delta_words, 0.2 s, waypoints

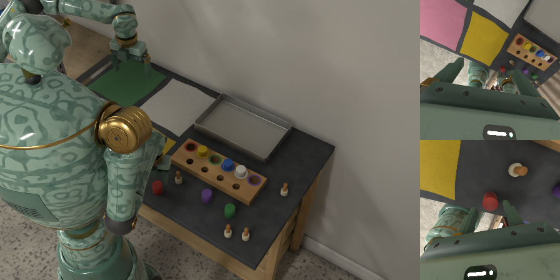R -193 1342 999, -1 100 -1, 100 1 -10, 57. L -265 1024 1224, 0 100 0, 94 0 -35, 110. Base. Camera 1413, 0 75 66, 100 0 0

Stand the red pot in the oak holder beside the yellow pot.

R down 12 near 3 L right 0 B500500500
